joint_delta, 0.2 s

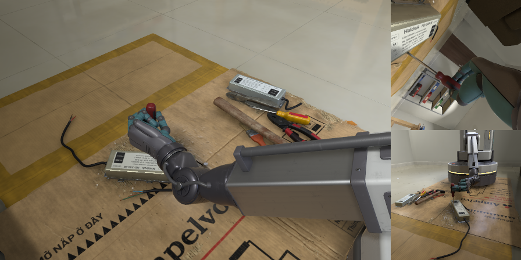R joints -19 59 164 -135 -45 55, 789 104 179, 66 -75 3, 74 66 7, 16, tips 14 32 121, 23 63 122, 6 63 123, -8 29 64, -17 31 56. Torso joints 10. Camera 325 434 655, 51 -53 -68, -72 -69 0

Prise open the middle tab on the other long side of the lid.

R495495502504496495485t508542474i498479493m499477488r500500499l501500502
